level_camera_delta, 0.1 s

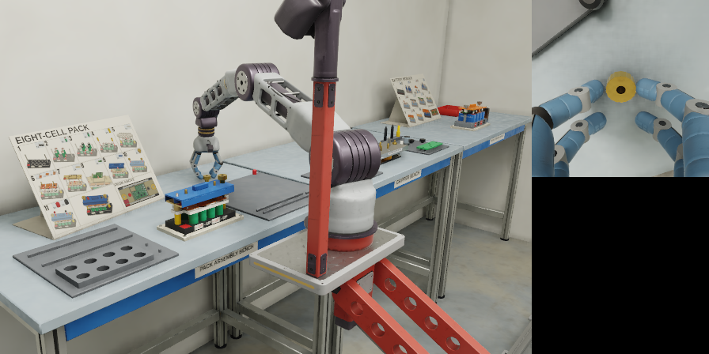R -213 542 1838, -3 100 9, -95 0 -31, 29, tips 18 -22 146, 18 22 147, -18 23 146, -18 -23 147. Base. Camera 1430, 0 29 96, 100 -1 0

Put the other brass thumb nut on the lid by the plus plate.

R500501500500500500490t500502499i500496499m500497499r500504499 B500500500
